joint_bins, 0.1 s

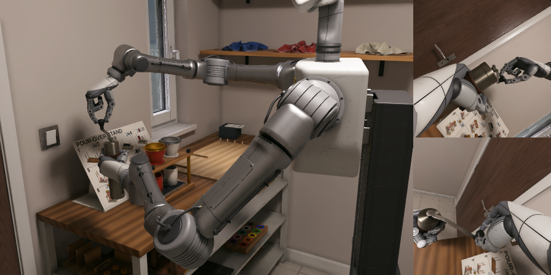R joints 82 38 -60 80 75 -66 19, 790 -46 1255, -1 0 -100, 77 64 -1, 7, tips 16 36 133, 16 69 135, 7 48 68, -11 47 60. L joints 34 32 -41 100 140 18 -5, 715 -4 1161, 33 -93 16, -93 -35 -9, 0, tips 18 -41 121, 22 -45 100, 6 -34 92, -9 -29 81. Torso joints 892. Base. Camera 35 1105 1564, 30 -91 -27, -95 -31 -1

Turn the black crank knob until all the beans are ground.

125 134 130 140 127 127 133 0 128 128 128 128 128 128 128 128 128 128 128 128 128 128 128 127 128 128 128 0 128 129 129 128 128 128 128 128 128 128 128 128 128 128 128 128
